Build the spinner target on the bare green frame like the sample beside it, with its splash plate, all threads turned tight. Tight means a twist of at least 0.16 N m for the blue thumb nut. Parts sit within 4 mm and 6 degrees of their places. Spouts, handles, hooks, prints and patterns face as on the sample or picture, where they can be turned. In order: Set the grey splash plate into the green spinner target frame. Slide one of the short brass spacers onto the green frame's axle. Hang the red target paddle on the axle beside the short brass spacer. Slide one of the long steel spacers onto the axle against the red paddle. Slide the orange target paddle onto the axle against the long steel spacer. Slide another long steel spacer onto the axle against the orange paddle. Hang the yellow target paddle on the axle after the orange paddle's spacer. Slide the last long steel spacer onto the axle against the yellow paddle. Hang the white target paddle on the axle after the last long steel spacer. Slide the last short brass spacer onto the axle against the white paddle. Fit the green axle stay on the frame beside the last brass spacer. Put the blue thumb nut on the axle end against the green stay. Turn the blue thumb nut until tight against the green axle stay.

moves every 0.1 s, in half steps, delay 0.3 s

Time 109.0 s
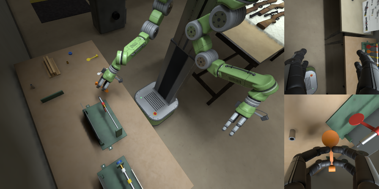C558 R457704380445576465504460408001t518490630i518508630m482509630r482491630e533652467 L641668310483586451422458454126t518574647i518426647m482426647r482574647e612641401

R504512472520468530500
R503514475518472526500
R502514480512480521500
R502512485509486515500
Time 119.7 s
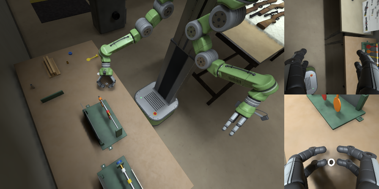C558 R464728397505575434400501493023t518481631i518520631m482520631r482480631e523652473 L641668310483586451422458454126t518574647i518426647m482426647r482574647e612641401

Ri500495500m500494500r500505500
Rt501503500i500495500m500494500r500505500
Ri500495500m500494500r500505500
Rt500503499i500495499m500499499r500501499
Rt500504500i500495500r500500499
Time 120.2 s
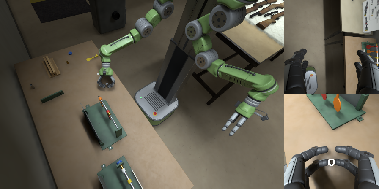C558 R464728397505575434400501493012t518486631i518514631m482513631r482485631e523652473 L641668310483586451422458454126t518574647i518426647m482426647r482574647e612641401

Rt500504500i500495500
Rt500504500i500495500
Rt500504500i500496500
Rt500504500i500497500
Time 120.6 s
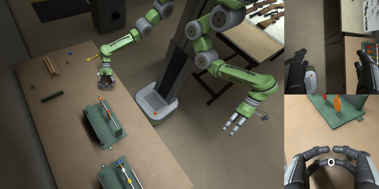C558 R464728397505575434400501493002t519490631i518508631m482513631r482485631e523652473 L641668310483586451422458454126t518574647i518426647m482426647r482574647e612641401

Rt500500499i500498499m500498499r500502499
Rt500500498i500496497m500496498r500504498
R501494502
R501484502t500502499i500496498m500496498r500505498
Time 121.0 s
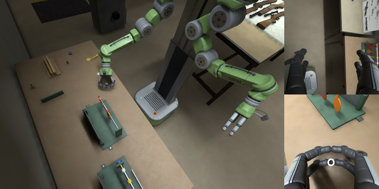C558 R464728397505575434400501493000t519493632i518506632m482513631r482485631e523652473 L641668310483586451422458454126t518574647i518426647m482426647r482574647e612641401

R501472502
R501458502
R501450502t500502499
R501452502r500504499
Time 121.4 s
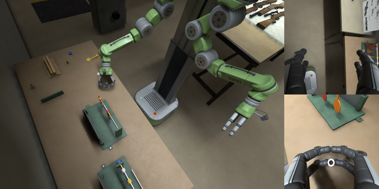C558 R464726397505575434400501493000t519492630i518505630m482512630r482487630e524652474 L641668310483586451422458454126t518574647i518426647m482426647r482574647e612641401

R501464502
R501480502
R500490500
hold
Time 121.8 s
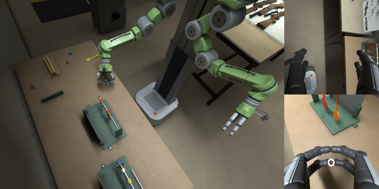C558 R464717397505575434400500494000t519492631i518505630m482512630r482487631e526650475 L641668310483586451422458454126t518574647i518426647m482426647r482574647e612641401

Ri500497498
Rt500501499
R501496502499502498500
R498492501497506495500
R496484498494514490500i500498499
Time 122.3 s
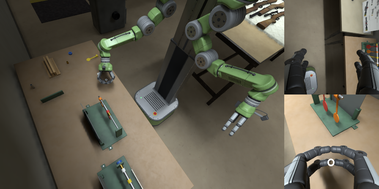C558 R464716397505575434400501493000t519492630i518505630m482512630r482487631e526650475 L641668310483586451422458454126t518574647i518426647m482426647r482574647e612641401

R493476492491524482500
R488470488486532473500
R485470483482538466500
R483470480482540462500
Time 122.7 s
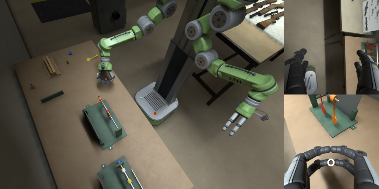C558 R463713396504572431400508503000t519492630i518505630m482512630r482487631e526649475 L641668310483586451422458454126t518574647i518426647m482426647r482574647e612641401

R481472476481540460500
R481476476481538460500
R483478475480536459500
R482478474480534459500
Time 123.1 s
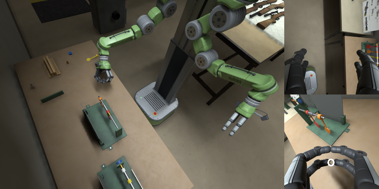C558 R460707392501564423408531524000t519492630i518505630m482512630r482487631e526648475 L641668310483586451422458454126t518574647i518426647m482426647r482574647e612641401

R482482474479532457500
R483484473478532455500
R482486471478530455500
R484488470478528455500
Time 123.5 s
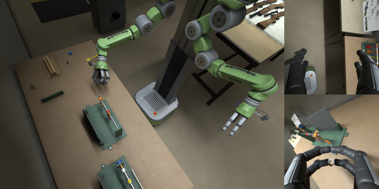C558 R455703385497551414433563539000t519492630i518505630m482512630r482487631e522647473 L641668310483586451422458454126t518574647i518426647m482426647r482574647e612641401

R484490470477526453500
R487494471477526453500
R488496468476524452500
R491500466476520452500
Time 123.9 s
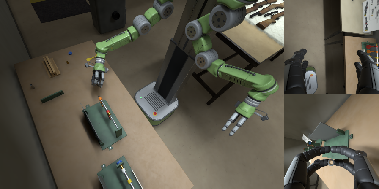C558 R452700378494538408466586537000t519492630i518505630m482512630r482487631e518647471 L641668310483586451422458454126t518574647i518426647m482426647r482574647e612641401

R494504464477518453500
R499510468481514460500
R502512473483512468500
R505510481489508478500
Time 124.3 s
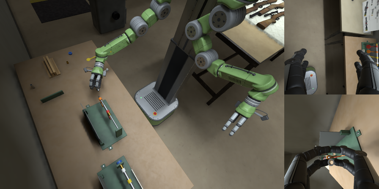C558 R449700372491526404498597526000t519492630i518505630m482512630r482487631e514647468 L641668310483586451422458454126t518574647i518426647m482426647r482574647e612641401

R505508490493504488500
hold
R503500501499500498500
hold
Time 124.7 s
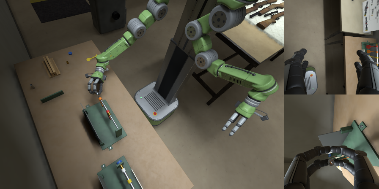C558 R450702366488518402521597515000t519492630i518505630m482512630r482487631e511648463 L641668310483586451422458454126t518574647i518426647m482426647r482574647e612641401

hold
R501500502
hold
hold
hold
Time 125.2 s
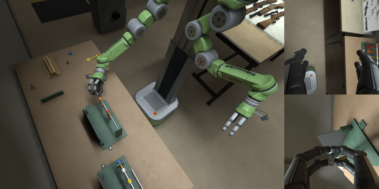C558 R450702366488517402521597514000t519492630i518505630m482512630r482487631e510648462 L641668310483586451422458454126t518574647i518426647m482426647r482574647e612641401

R501498502500502500500
R501498502499502498500t500501499
R501498502498502497500
R501500502500502496500
R503500501500502496500
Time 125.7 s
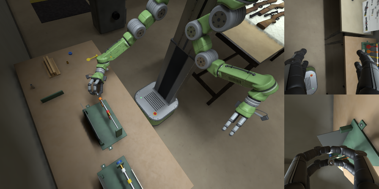C558 R450703366488517402522597514000t519492630i518505630m482512630r482487631e511648462 L641668310483586451422458454126t518574647i518426647m482426647r482574647e612641401

R504500500500502496500
R507498496
R508498493
R505498492
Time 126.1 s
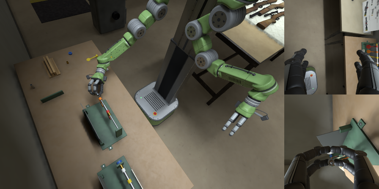C558 R450703365487517402525596514000t519492630i518505630m482512630r482487631e511648462 L641668310483586451422458454126t518574647i518426647m482426647r482574647e612641401

R506498494
R505498497
R504498500
hold
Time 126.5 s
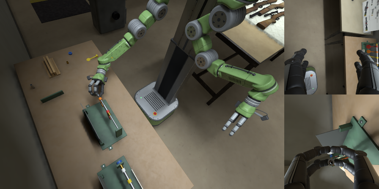C558 R451703364487517402526596513000t519492630i518505630m482512630r482487631e512649462 L641668310483586451422458454126t518574647i518426647m482426647r482574647e612641401

R501498502
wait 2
R502498499
R504498495
R510498489
R516498483
